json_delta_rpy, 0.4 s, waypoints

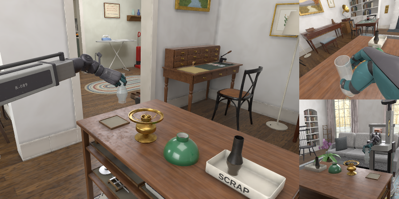R 754 195 1062, 67 32 -67, 43 -90 0, 34, tips 15 20 122, 24 68 123, 6 68 123, -8 28 65, -17 30 57. Base. Camera 161 -825 1384, 58 74 -34, 79 -61 2

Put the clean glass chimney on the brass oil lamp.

{"arm": {"position": {"x": 28.8, "y": -147.4, "z": 11.6}, "rotation": {"roll": 0.0, "pitch": -0.1, "yaw": -7.3}, "grip": 0.20, "thumb": {"thumb_x": 1.8, "thumb_y": 17.5, "thumb_z": -4.0}, "index": {"index_x": -1.0, "index_y": -8.3, "index_z": -2.2}, "middle": {"middle_x": -0.3, "middle_y": -8.5, "middle_z": -2.6}, "ring": {"ring_x": -0.2, "ring_y": 0.1, "ring_z": -1.4}, "little": {"little_x": 0.6, "little_y": 0.0, "little_z": 1.3}}}
